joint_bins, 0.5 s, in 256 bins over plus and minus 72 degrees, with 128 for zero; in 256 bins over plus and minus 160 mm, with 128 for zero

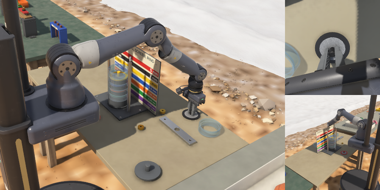R joints 11 83 44 1 52 -12, 661 -118 20, 1 0 -100, -1 100 0, 15. Torso joints 581. Base. Camera -382 -1077 975, 51 67 -53, 81 -58 5

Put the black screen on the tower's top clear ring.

132 100 169 128 115 123 18 128 128 128 128
